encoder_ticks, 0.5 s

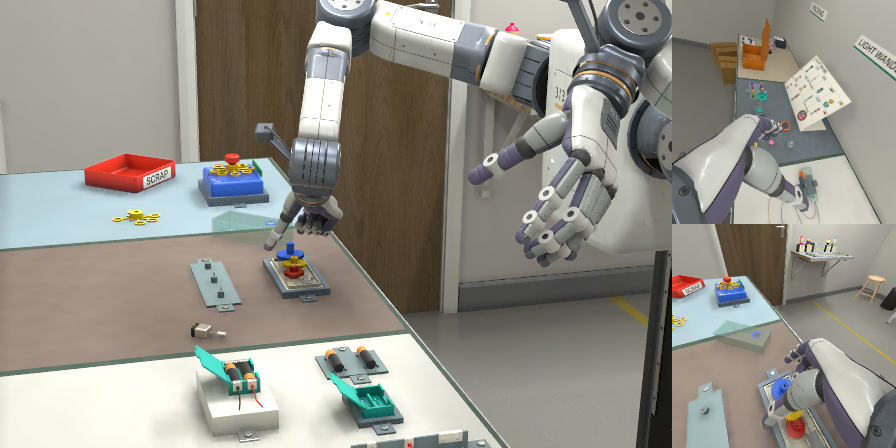R joints 107 35 -130 110 -93 103 37, 470 -312 63, 37 -36 -85, -71 -70 -1, 58, tips 14 -5 124, 15 94 126, 6 43 74, -10 41 66, -22 39 59. L joints 3 85 36 129 60 -105 135, 446 473 350, 77 -12 -63, 2 -98 21, 96, tips 15 12 123, 21 -106 124, 4 -106 125, -13 -107 122, -28 -104 102. Torso joints 620. Base. Camera 853 1369 652, -25 -92 -31, -96 26 1
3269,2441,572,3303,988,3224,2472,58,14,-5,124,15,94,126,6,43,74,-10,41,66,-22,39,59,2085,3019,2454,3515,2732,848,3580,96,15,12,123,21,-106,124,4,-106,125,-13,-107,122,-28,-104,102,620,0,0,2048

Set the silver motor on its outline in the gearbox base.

3268,2389,622,3157,1152,3271,2515,30,15,14,125,15,74,125,6,43,74,-10,41,66,-21,39,59,2086,3020,2455,3516,2732,847,3581,96,15,12,123,21,-106,124,4,-106,125,-13,-107,122,-28,-104,102,620,0,0,2048
